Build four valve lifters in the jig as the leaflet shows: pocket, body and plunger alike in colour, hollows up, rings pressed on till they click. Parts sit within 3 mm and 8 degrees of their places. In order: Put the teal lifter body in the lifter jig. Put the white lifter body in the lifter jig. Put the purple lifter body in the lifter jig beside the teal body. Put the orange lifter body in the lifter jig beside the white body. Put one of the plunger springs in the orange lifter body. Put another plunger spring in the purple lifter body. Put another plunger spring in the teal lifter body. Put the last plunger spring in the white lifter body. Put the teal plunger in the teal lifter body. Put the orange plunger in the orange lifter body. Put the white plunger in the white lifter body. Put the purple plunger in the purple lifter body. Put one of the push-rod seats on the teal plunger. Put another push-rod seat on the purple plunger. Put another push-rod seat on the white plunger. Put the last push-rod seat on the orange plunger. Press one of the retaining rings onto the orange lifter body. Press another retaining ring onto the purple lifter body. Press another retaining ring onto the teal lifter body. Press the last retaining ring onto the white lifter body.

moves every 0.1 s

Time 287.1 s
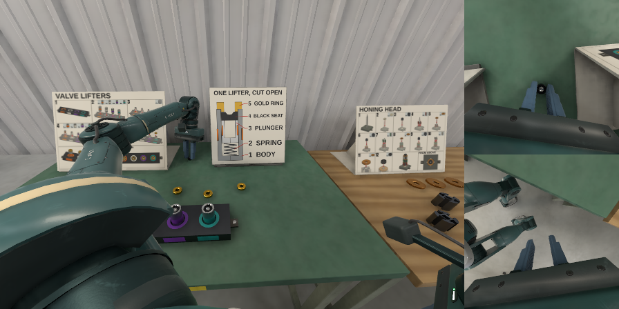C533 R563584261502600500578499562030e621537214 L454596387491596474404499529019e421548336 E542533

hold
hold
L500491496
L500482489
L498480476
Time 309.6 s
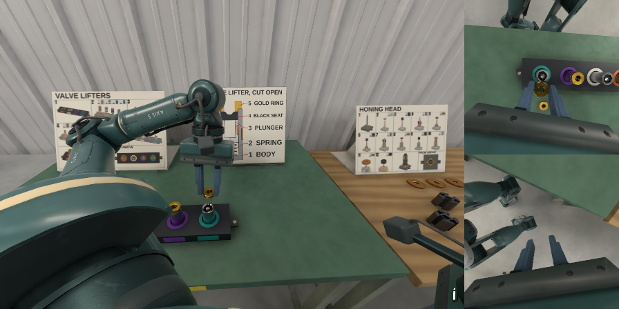C533 R563583260502600500578499562030e621537214 L486573316496596474401499512028e417545334 E542533

L500502495
L499503489
L498505487
L498507489
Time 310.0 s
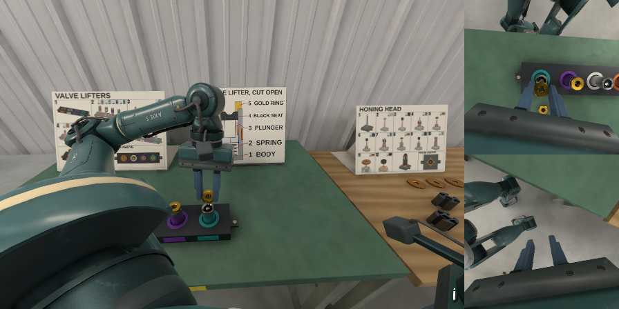C533 R563583261502600500578499562030e621537214 L485575312496596474401499512028e416546333 E542533

L499508493
L500507496
L500506498
L500505500
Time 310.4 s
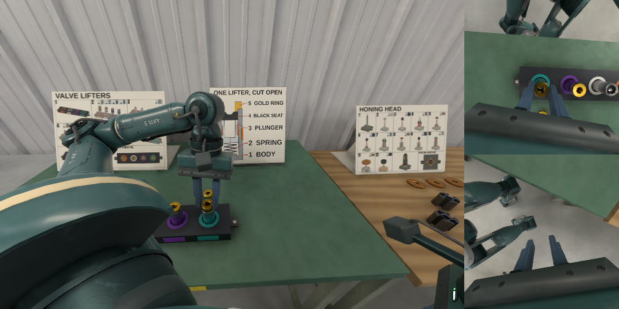C533 R563583261502600500578499562030e621537214 L485578310496596474401499512028e415546333 E542533

L500505501
L500505500
L500504500
L500504500
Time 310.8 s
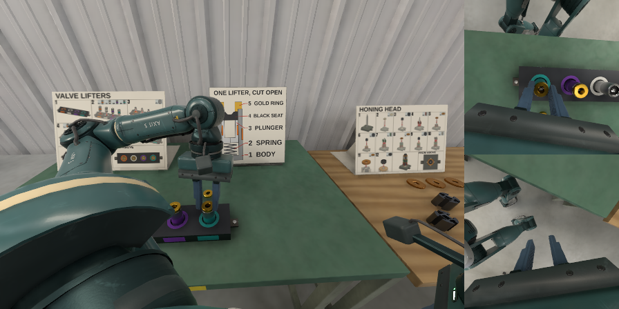C533 R563583261502600500578498562030e621537214 L485579310496596474401499512028e415546333 E542533

L500505500
hold
L500502500
L500500500
L500499500
